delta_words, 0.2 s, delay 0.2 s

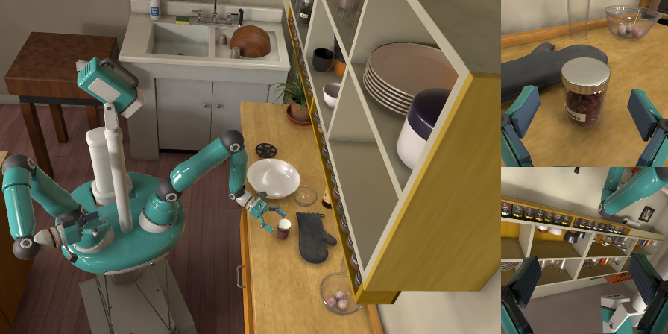R -354 1166 931, 81 8 58, -56 38 74, 96. L 275 1514 1249, 83 19 -53, -54 0 -84, 96. Camera 1585, 7 69 72, 100 -10 0

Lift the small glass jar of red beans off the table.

R right 0 L right 23 down 27 near 15 tipaway 0 close 42
